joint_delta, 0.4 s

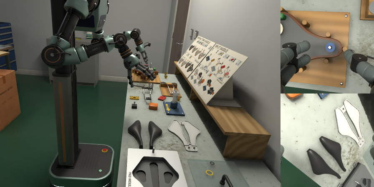R joints -28 27 143 7 -81 54, 379 -297 209, 55 -11 -82, 68 -51 53, 126, tips 0 -75 146, 12 74 147, -12 74 147. L joints -13 26 127 13 -87 104, 435 338 172, 44 12 -89, 3 -99 -12, 50, tips 0 34 146, 12 -33 147, -12 -33 147. Torso joints 858. Base. Camera 320 -1330 557, 5 93 -38, 100 -2 9

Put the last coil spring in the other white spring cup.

R503464507482487470500i500500500m500500500 L494523497519513516501t500500500i500500500m500500500 B517426499
